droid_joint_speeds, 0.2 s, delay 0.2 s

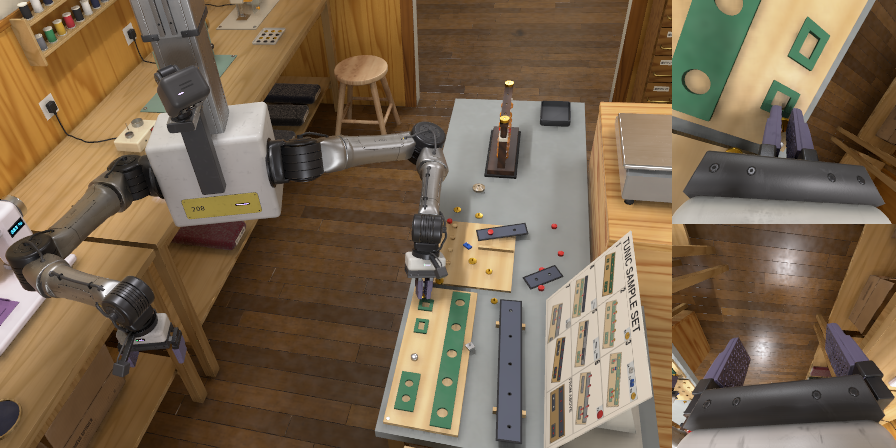R joints 98 21 -87 83 97 -97 62, 576 -71 237, 0 0 -100, 0 -100 0, 94. L joints 117 121 -128 127 74 -62 14, 293 514 36, 41 -13 -90, 4 -99 16, 11. Torso joints 236. Base. Camera 1348 426 1243, -74 -8 -66, 1 99 -12

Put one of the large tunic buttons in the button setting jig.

[0.00, 0.00, 0.00, 0.00, 0.00, 0.00, 0.00, 0.00, 0.00, 0.00, 0.00, 0.00, 0.00, 0.00, 0.00, 1.00, 0.000, 0.000, 0.000, 0.00]
